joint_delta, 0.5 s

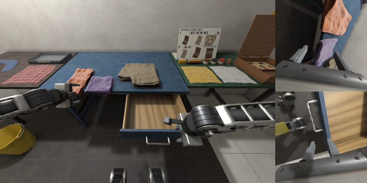R joints 78 59 -108 141 -126 77 -1, 280 -189 805, 15 0 -99, 99 0 15, 40. L joints 41 79 -63 118 -152 44 154, 489 348 860, 75 0 -66, 66 0 75, 86. Torso joints 370. Base. Head 0 45. Camera 121 0 1246, 71 0 -71, 0 -100 0

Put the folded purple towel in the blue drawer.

R568663536435657472244500 L538456464508475545520500 T499 B500500500 E500500
